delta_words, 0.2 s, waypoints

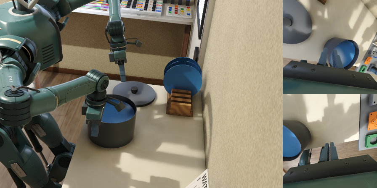R -87 898 1076, -1 100 0, -8 0 -100, 5. L -3 893 1428, 20 93 -32, 6 -33 -94, 18. Base. Camera 1081, 5 56 83, 100 -8 0

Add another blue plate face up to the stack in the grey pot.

R right 0 open 3 L right 35 up 4 away 30 tipaway 7 ccw 2 tipright 7 B500500500
